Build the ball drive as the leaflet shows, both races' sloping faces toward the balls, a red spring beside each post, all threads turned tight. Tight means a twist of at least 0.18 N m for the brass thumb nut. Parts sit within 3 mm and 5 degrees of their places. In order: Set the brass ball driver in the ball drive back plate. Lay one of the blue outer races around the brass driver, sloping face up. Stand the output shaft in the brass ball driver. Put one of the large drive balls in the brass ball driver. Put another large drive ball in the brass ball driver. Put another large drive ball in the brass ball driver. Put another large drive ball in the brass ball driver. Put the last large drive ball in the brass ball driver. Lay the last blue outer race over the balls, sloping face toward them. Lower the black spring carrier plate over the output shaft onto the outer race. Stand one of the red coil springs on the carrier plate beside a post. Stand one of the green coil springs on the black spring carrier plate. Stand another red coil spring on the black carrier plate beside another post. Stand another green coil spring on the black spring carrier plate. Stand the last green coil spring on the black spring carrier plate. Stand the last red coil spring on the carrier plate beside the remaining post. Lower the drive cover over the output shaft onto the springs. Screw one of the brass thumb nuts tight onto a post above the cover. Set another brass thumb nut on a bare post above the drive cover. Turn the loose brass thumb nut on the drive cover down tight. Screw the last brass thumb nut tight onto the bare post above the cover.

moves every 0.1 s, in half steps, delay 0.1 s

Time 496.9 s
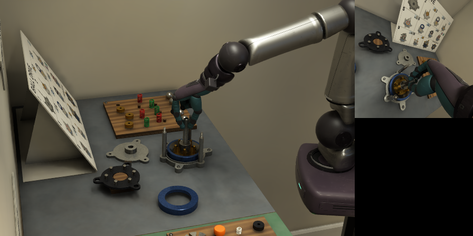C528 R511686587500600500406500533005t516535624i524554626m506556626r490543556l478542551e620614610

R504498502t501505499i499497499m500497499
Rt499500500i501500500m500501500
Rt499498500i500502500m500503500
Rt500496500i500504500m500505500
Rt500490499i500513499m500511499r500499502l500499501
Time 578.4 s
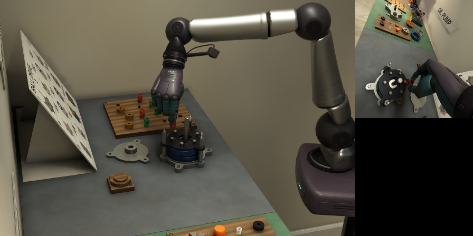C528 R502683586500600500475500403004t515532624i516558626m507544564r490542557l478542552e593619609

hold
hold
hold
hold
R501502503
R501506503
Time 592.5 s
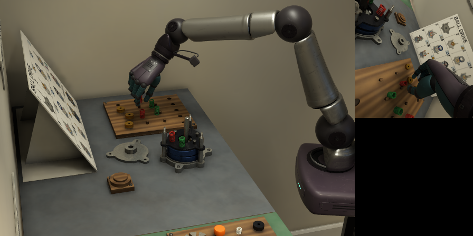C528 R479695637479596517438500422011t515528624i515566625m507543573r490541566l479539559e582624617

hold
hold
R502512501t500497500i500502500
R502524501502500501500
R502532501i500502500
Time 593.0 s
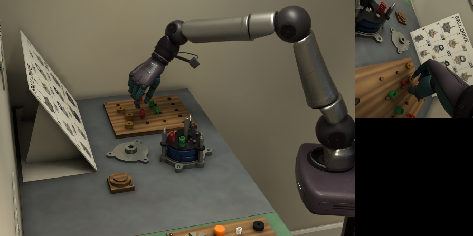C528 R479697637479596517438500422013t515527624i515567625m507543574r490541566l479539559e582624617

R502530501
R502526501
R504520502
hold
hold
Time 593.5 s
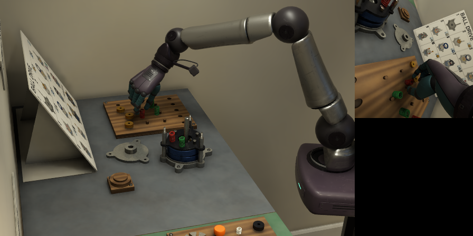C528 R479702637478596517438500422015t515525624i515568625m507543574r490541566l479539559e581625617

R502500501
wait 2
Rt500506500i500496500
hold
Ri500496500
Rt500505500i500496500
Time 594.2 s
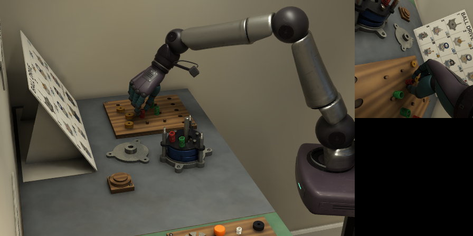C528 R479703638478596517438500422009t515530624i515565625m507543574r490541566l479539559e581625617

Rt500504500i500496500
Rt500504500i500496500
Rt500505500i501495500
Rt500503499i500497499
Rt501505498i501496498m500500498r500500497l500500498
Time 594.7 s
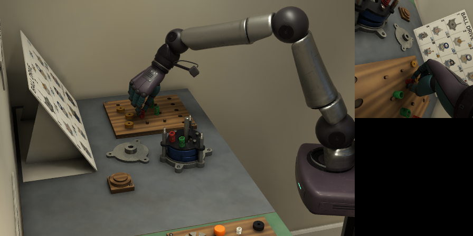C528 R479703638478596517438500422004t515534625i515561626m507543574r490541566l479539559e581625617

Rt501508498i501493498m500500497
R503494499l501500497
R503486499m500500497r500500497
R504474497500502500500i501492498m500500497l501501498
R505464494m500500497r500500497l500500498
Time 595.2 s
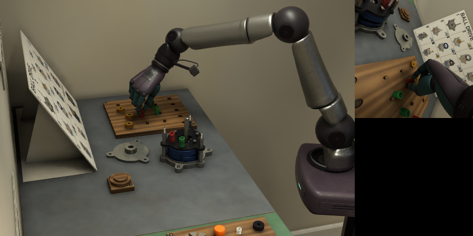C528 R479702637478596517438500422003t515535625i516561626m507543570r490540562l479539556e581625617

R513456484m500500497r500501498l500501498
R521448473500502500500m500501498
R533440454500504500500m500501498r500501499l500501499
R549438433500506500500r499501499
R560436412500506500500t500508498i501492498l500500499
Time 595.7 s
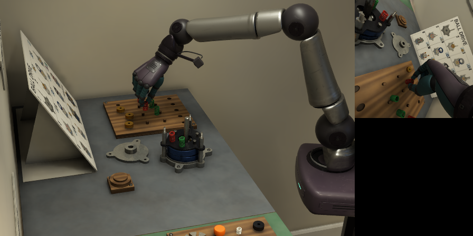C528 R482692632479596518436500423003t515534625i515561626m507544566r490541560l479541554e586622615

R568438400500508500500r500501499
R573440396500508500500t501509497m500500499l500500499
R573442396500508500500i501491497r500500499
R573442396498508499500
R573442396498508499500
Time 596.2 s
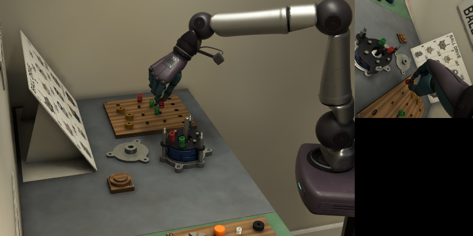C528 R496680612479596519432500427003t515535625i515561626m507545565r490542558l478541553e606615609

R574442394500508500500
R575444395500508500500
R575456395500508500500
R575482395498508499500
R563516409498508499500
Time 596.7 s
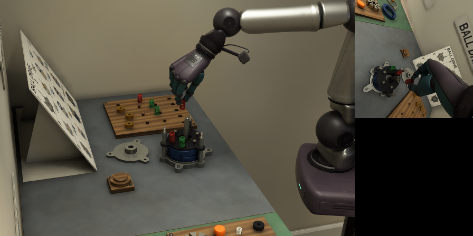C528 R510670591481596520428500430003t515534625i515560626m507545565r490542558l478541553e624614611

R545556436
R528576463
R516578483
R507564495
R503550499
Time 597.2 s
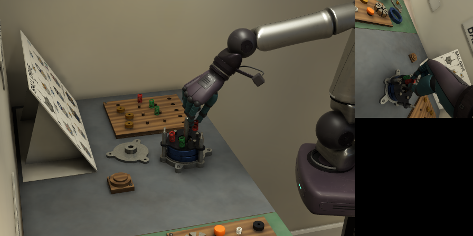C528 R518681580482596520426500433003t515534625i515560626m507545565r490542558l478541553e629614613

R502534501
hold
hold
hold
hold
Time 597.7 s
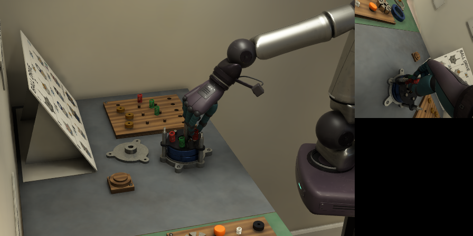C528 R518687580482596520426500432003t515534625i515560626m507545565r490542558l478541553e628614612

hold
R502502505
hold
R502506505
R502506505
R503510504
R501512503
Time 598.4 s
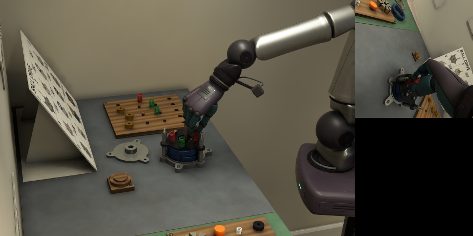C528 R518688581482596520426500432003t515534625i515560626m507545565r490542558l478541553e628614612

R502514501
R502514501
hold
hold
hold
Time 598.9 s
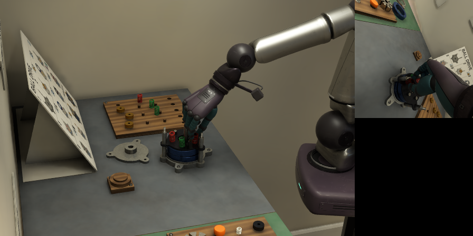C528 R518690581482596520426500433003t515534625i515560626m507545565r490542558l478541553e628614612

hold
Rt501506498i501494498m500500499
Rt500502500i500498500m500500499
Rt500499500i500501500m500500501
Rt500497500i500503500m500500501
Rt500495500i500505500
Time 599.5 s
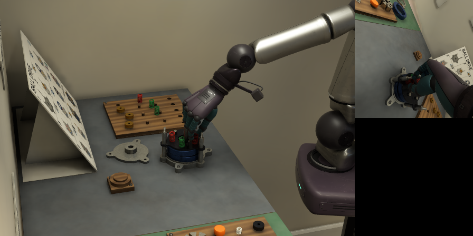C528 R518690581482596520426500432005t515533625i515562626m507545565r490542558l478541553e628614612

Rt500494500i499505500m500499503r500500502l500500502
Rt500496500i499502500m499499505r500500504l500500503
Rt500499500m499501504r500499504
Rm499501504r500500503l500500503
R501486503m500500502r500500502
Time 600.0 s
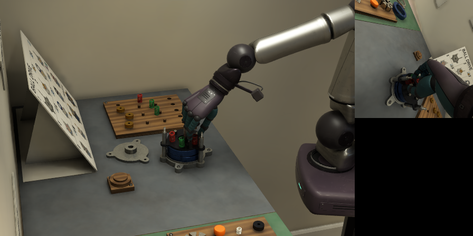C528 R518690581482596520426500432012t515528625i515566626m506544570r490542561l478541555e628614612

R500472504500502500500i500499500m500500502r500500502
R499454506m500500502r500500502l500500501
R498440512500504500500m500500502
R490424528497508501500r500499501
R480418551494516499500m500500502r500499501
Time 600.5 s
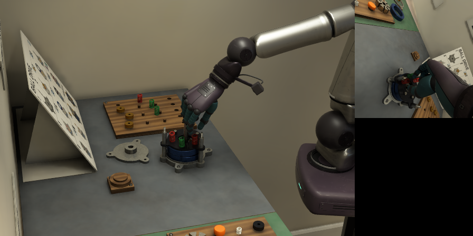C528 R518685581482596520426500433012t515528625i515566626m506544573r490541564l478541558e629614613

R466430582490526497500m500500501l501499501
R455452607487534495500r500499501
R446484625485540494500r500500501
R442510632485542494500
R444530633485542494500l500499501
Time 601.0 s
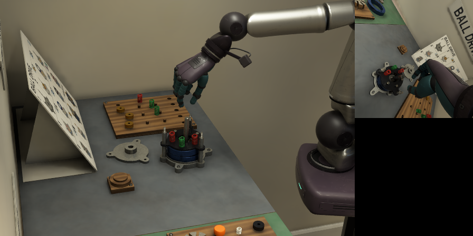C528 R511673597487598517415498447011t515528625i515566626m506544574r490540566l478540559e627614612

R444542633485542494500
R445548631485542494500
R445552631485542494500
R445552631485542494500
R448554629487540495500
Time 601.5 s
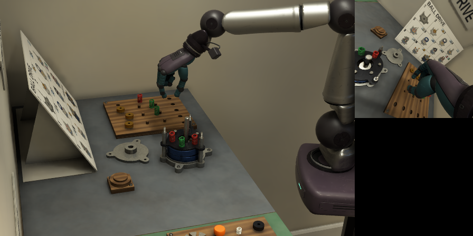C528 R499681623496600508403498474011t515528625i515566626m506544574r490540566l478539560e612615610

R457554608488534496500e416518506
R468554583492526498500
R482550552496516500500
R491542529
R497528514500504500500
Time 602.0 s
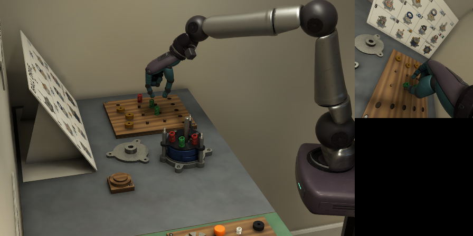C528 R491692642500600501400500496011t515528625i515566626m506544574r490540566l478539560e597618611

hold
hold
hold
hold
R501512498t500497500i500503500
R500526496498500499500
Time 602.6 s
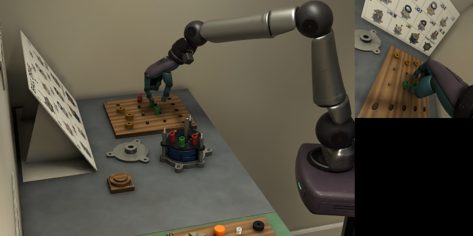C528 R490695644500600501400500498011t515528625i515566626m506544574r490540566l478539560e595618611

R500534496
R501534498
R500526500
R502520501
R502512501
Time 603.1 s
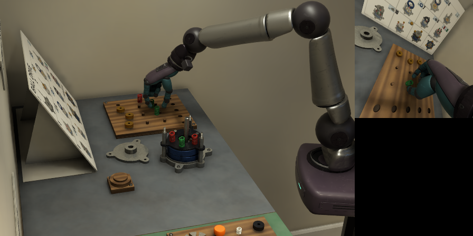C528 R490701643500600500400500498016t515525625i515568626m506544574r490540566l478539560e593619612

hold
hold
hold
Rt500507500i500493500
hold
Rt500507500i500493500
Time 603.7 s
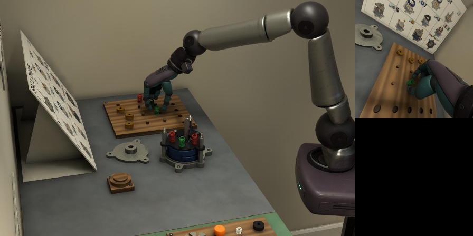C528 R490703643500600500400500498014t515526625i515567626m506544574r490540566l478539560e592619612

Rt500506499i501493499
Rt500506500
Rt501505498i501494498r500500499l501500499
Rt501508497i501492497m500500497r500500497l501500497
R503490499
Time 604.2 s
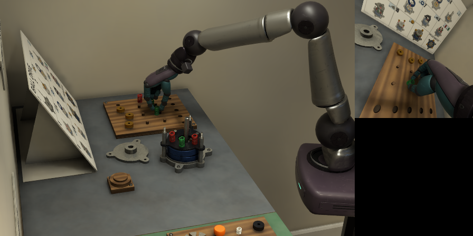C528 R490703643500600500400500498004t515533625i516560626m506544574r490540566l478539560e592619612

R504480497t501509498i501491498m500500497r500500497
R505466494499502502500m500500497r500500497l501501497
R508458489499504502500m500500497
R517450475500508500500
R526444459500514500500m500500497r500500497l500501498
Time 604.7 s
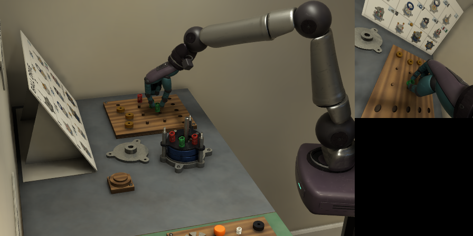C528 R490699642500600500400500499004t515533625i516559626m506544570r490540561l479540555e594618612

R540440433500522500500
R553440408500530500500
R562442390500534500500m500500497r500501498l500501499
R567444384500538500500
R568446382500540500500
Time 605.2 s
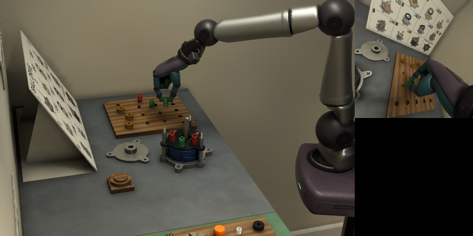C528 R498687628500600500401500514004t515533625i516559626m507544566r490540559l479541553e610615607

R568446382500540500500r499502499
R568448382499542502500
R567456384499542502500
R564480391502538501500
R556506403502534501500
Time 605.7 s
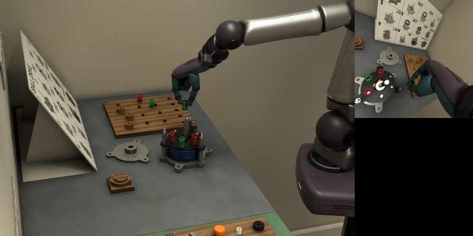C528 R513677602500600500409500542004t515533625i516559626m507544564r490543557l479541552e626614613

R543532427500526500500
R527546453
R514548478
R507540490498504499500
R504526497
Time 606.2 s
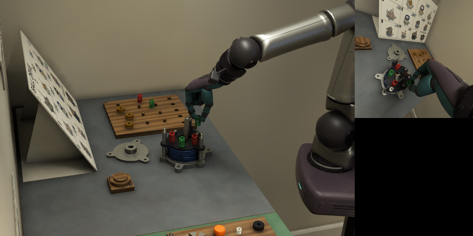C528 R520683590499600500416499554004t515533625i516559626m507544564r490543557l478541552e625614612

hold
R502504501500500500500
hold
hold
hold
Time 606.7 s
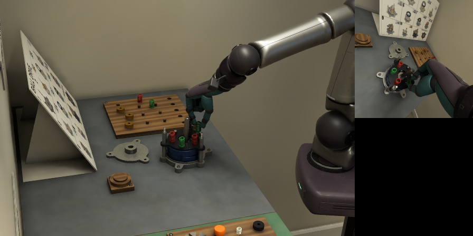C528 R520686589500600500417500555004t515533625i516559626m507544564r490543557l478541552e624614612

R501502503
R498504504
R498506504
R499508502
R501510503
R501512503
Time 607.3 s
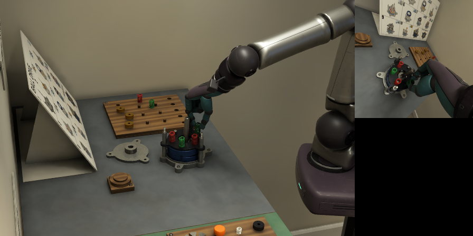C528 R520687590500600500417500555004t515533625i516559626m507544564r490543557l478541552e623614611

R501514503
R502514501
hold
hold
hold
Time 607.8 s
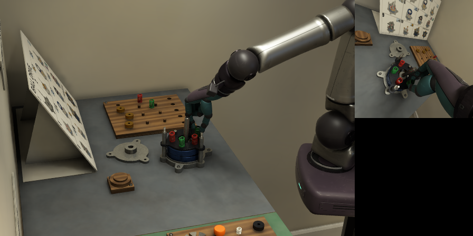C528 R520690590500600500417500555004t515533625i516559626m507544564r490543557l478541552e623614611

hold
Rt502507498i501494498
Rt500502499i500498499
Rt500499500i500501500
Rt500497500i500503500
Rt500495500i499505500
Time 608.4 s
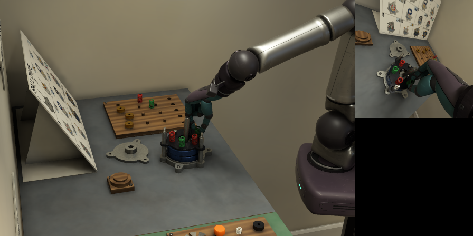C528 R520690590500600500417500555006t515532625i515561626m507544564r490543557l478541552e623614611

Rt500494500i499507500m500499504r500500502l500498502
Rt500497500i499504500m500500504r501497504l500498503
Rm500500504r501497504l500499502
R501498503t500501500m500500502r500499503l500500502
R501486503i500499500m500500502r500500502
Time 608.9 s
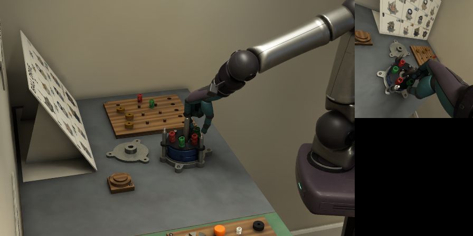C528 R520690590500600500417500555013t515527625i515567626m507544568r490540561l478540555e623614611

R500472504m500500502r500500502l500500502
R497456510500498500500m500500502r500499503
R492444520500494500500i500499499m500500502r500500502l500500502
R479440543500486500500m499500502r500500502
R466442570500476500500m499500502r500500502l501500502
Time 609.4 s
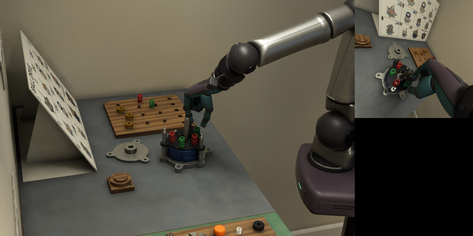C528 R519684591500600500416500554012t515528625i515566626m507543571r490540564l478540557e624614612

R453462598500468500500m500500502r500500502
R444484615500460500500m500500502
R439504626499458502500m500500502l500499501
R434516630499456502500
R434520635501456503500
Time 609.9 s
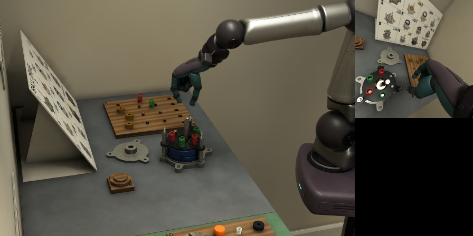C528 R510678608501600499406501535012t515528625i515566625m506543574r490540566l479540559e624614611

R433522636503456504500
R433524636503456504500
R434526635501454503500
R435530633501454503500
R439536626500456504500e372538541
